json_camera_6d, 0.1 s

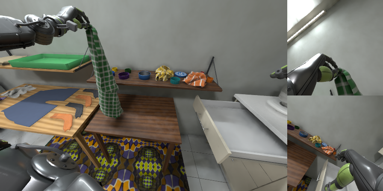R 349 -12 227, -2 50 86, 19 -85 50, 90, tips 15 -6 124, 21 99 125, 4 99 125, -13 100 122, -28 98 106. L -286 -348 481, 20 -17 97, -2 98 18, 0, tips 21 -55 120, 20 -69 125, 4 -43 122, -13 -54 121, -28 -56 109. Base. Head 30 35. Camera 1454, 0 -82 -57
{"right": {"position": [0.349, -0.012, 0.227], "rotation": [-0.981, -0.173, 0.083, 0.191, -0.847, 0.495], "gripper": 0.090, "thumb": [0.015, -0.006, 0.124], "index": [0.021, 0.099, 0.125], "middle": [0.004, 0.099, 0.125], "ring": [-0.013, 0.100, 0.122], "little": [-0.028, 0.098, 0.106]}, "left": {"position": [-0.286, -0.348, 0.481], "rotation": [0.980, 0.053, -0.190, -0.019, 0.984, 0.177], "gripper": 0.000, "thumb": [0.021, -0.055, 0.120], "index": [0.020, -0.069, 0.125], "middle": [0.004, -0.043, 0.122], "ring": [-0.013, -0.054, 0.121], "little": [-0.028, -0.056, 0.109]}, "base": [0.000, 0.000, 0.000], "head": [0.525, 0.610]}

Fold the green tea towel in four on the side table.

{"right": {"position": [0.349, -0.012, 0.227], "rotation": [-0.981, -0.173, 0.083, 0.191, -0.848, 0.495], "gripper": 0.091, "thumb": [0.015, -0.007, 0.124], "index": [0.021, 0.099, 0.125], "middle": [0.004, 0.100, 0.125], "ring": [-0.013, 0.099, 0.122], "little": [-0.028, 0.099, 0.105]}, "left": {"position": [-0.284, -0.335, 0.489], "rotation": [0.980, 0.066, -0.187, -0.045, 0.992, 0.116], "gripper": 0.000, "thumb": [0.019, -0.073, 0.109], "index": [0.020, -0.054, 0.121], "middle": [0.005, -0.041, 0.120], "ring": [-0.013, -0.054, 0.121], "little": [-0.027, -0.056, 0.109]}, "base": [0.000, 0.000, 0.000], "head": [0.525, 0.610]}
